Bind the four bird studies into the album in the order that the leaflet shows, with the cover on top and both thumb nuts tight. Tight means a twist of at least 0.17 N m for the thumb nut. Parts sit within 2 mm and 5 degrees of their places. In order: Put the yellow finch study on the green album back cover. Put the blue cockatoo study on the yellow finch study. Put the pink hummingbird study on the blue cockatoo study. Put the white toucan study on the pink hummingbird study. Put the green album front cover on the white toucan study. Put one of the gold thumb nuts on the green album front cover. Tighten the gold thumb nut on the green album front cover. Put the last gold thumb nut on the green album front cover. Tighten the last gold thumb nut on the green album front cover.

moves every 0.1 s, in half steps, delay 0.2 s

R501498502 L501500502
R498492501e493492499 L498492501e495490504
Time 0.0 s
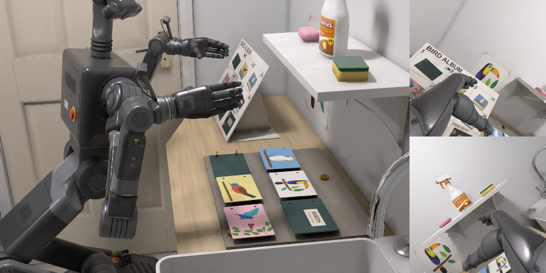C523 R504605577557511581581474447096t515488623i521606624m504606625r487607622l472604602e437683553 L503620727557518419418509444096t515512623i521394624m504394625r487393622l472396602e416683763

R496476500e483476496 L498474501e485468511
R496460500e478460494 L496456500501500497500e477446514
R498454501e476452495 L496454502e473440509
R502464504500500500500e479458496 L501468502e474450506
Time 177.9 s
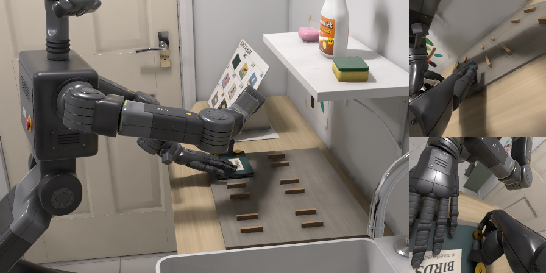C523 R504686649500600500406500533013t517527606i517567608m506544574r490541566l478539559e500632575 L493694615522598505405522478030t556396574i527356597m504346602r482355597l460377585e442657685

R500498500499566498500t500501499i500496498e501500435
R501500497500594500500t501512495i502490494m500500497r500500498l501500498
R501500497500610500500t502520491i503483489r500500497
R501498497503606501500t503520490i504482488m500500497l501501497e492484412
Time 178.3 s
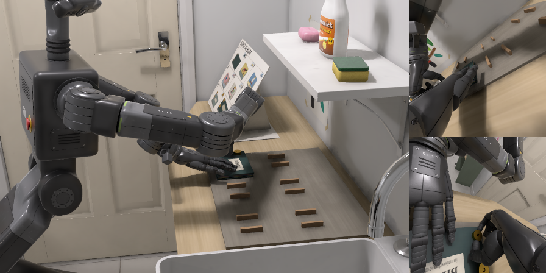C523 R504686649500600499416500554012t517526606i518563608m506544574r490541566l478539559e500633568 L493694616521598505405522478030t556396574i527356597m504346601r482355597l460377585e442657685

R499498498503596501500t504522489i503479487m500500497r500500497
R497498499500586500500m500500497r500500497l501500498
R498498501500584500500i503478487m500500497l500500498e493496468 Lm500524519
R496500502500582500500m500500497r500500497l500500498
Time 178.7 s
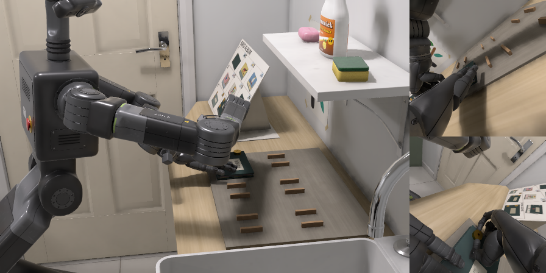C523 R505686649500600500471500596009t517529606i519563607m507544571r490541563l479540556e499630552 L493694615521598505405522478030t556396574i527356597m504346601r482355597l460377585e442657685

R496500502500582500500
R496500502500586500500i504478486m500500497r500501497l500501498 Lm501524520
R494502502500592500500 Lm501525520
R494502502500600500500m500500497l500501498
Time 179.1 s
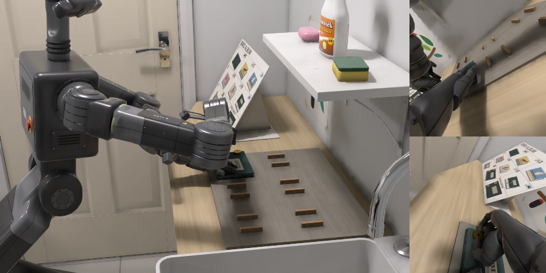C523 R505685648500600499528501596009t517529607i518563608m507544567r490541559l479540554e498630547 L493694615521598505405522478030t556396574i527356597m504347601r482355597l460377585e442657686

R494502502500612500500r499501498
R495502504497620499500e503540601 Lm501525521
R495502504497616499500m500501499l500501499
R495500504497600499500
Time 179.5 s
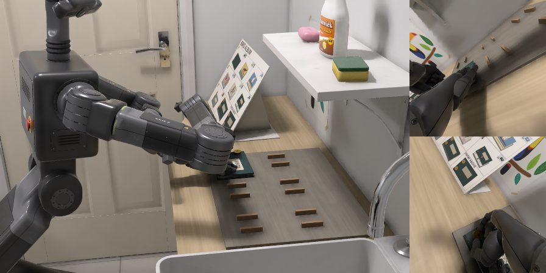C523 R505685648499600501583500556009t517530607i519563608m507544564r490542557l479541552e498637556 L493694615521598505405522478030t556396574i527356597m504347601r482355597l460377585e442657686

R497500503497560499500
R498500505498522501500
Lm500525521
hold
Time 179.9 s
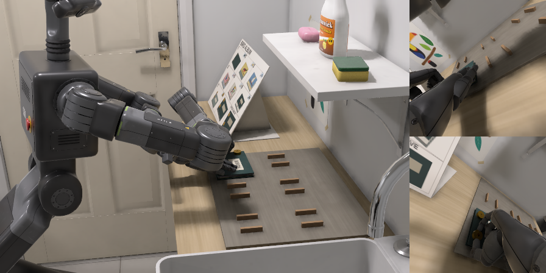C523 R504685648500600501600500493009t517530607i518563608m507545563r490542556l478542551e497643573 L493694616521598505405522478030t556396574i527356597m505346602r482355597l460377585e442657685

R501500502500500500500
hold
hold
Lm501525520
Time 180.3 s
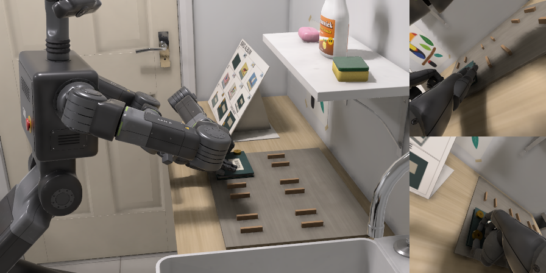C523 R504685648500600501600500492009t517530607i519563608m507545563r490542556l478542551e497644573 L493694615521598505405522478030t556396574i527356597m504346602r482355597l460377585e442657685

hold
R501500502500500500500
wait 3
R500500504498496501500t502514493i502486492r500501500
R498500505496486502500t500502499i500497499r500501500
R500500506498456501500t500499500i500501500r500499500 Lm500524520
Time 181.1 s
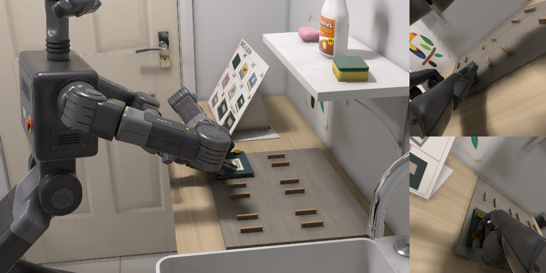C523 R504685648500600502600500491009t517530607i519563608m507545563r490542556l478542551e497644573 L493694616522598505405522478030t556396574i527356597m505347602r482355597l460377585e442657685

R500498506498422501500t500498500r500499500
R502498504500396500500t500497500i500502500e507462406
R501498502500382500500t500497500i500502499
R502496499502384499500t499494500i499506499m500499503r500499502l500499502
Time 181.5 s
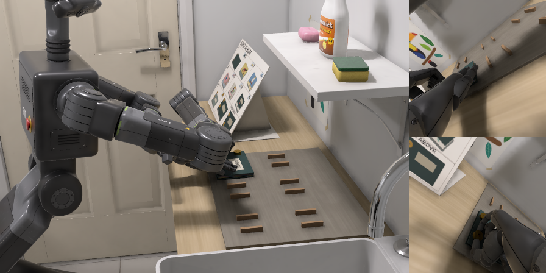C523 R504685648500600500598500519011t517528607i518565609m507545563r490542556l478542551e498642566 L493694616522598505405522478030t556396574i527356597m504347602r482355597l460377585e442657685

R500498500502390499500t499495499m500500506r500499503l500499503e499454434
R501498502503402501500t500499499i499503500m500500506r500499507l501498506 Lm501525520
R503498503503410501500m500500506r500499506l500499504
R503498503503416501500m500499505
